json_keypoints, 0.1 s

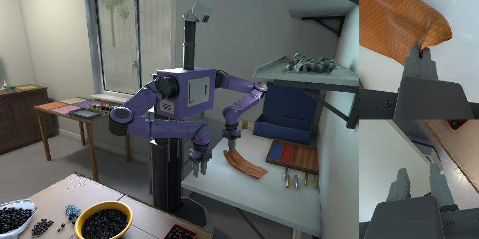R 343 -255 92, 1 0 -100, -32 -95 0, 30. L 318 95 74, 16 -1 -99, -99 6 -16, 4. Base. Camera 842 -967 651, -62 71 -33, 75 67 2
{"right": {"points": [342.3, -254.6, 211.9, 351.0, -231.2, 91.9, 335.2, -278.7, 91.9]}, "left": {"points": [299.1, 96.2, 193.0, 306.1, 95.7, 72.6, 329.4, 94.4, 76.3]}, "base": [0.0, 0.0, 0.000]}

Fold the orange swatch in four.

{"right": {"points": [342.0, -254.7, 211.8, 350.8, -231.2, 91.8, 335.0, -278.7, 91.8]}, "left": {"points": [305.7, 95.5, 212.9, 311.7, 95.1, 92.4, 336.9, 93.6, 96.3]}, "base": [-0.2, 0.0, 0.000]}
